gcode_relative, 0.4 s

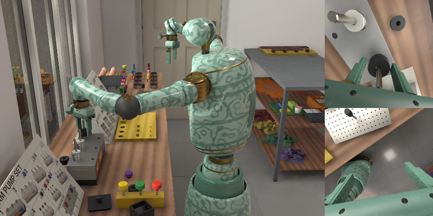R 404 -428 253, 0 0 -100, 0 -100 0, 110. L 553 383 111, 0 0 -100, 95 -31 0, 53. Base. Camera -251 1640 807, 30 -88 -37, -95 -33 0

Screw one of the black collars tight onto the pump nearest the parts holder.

T2 G91 G1 X-0.1 Y0.1 Z-0.2 A0.0 B-0.1 C46.1 S53.4
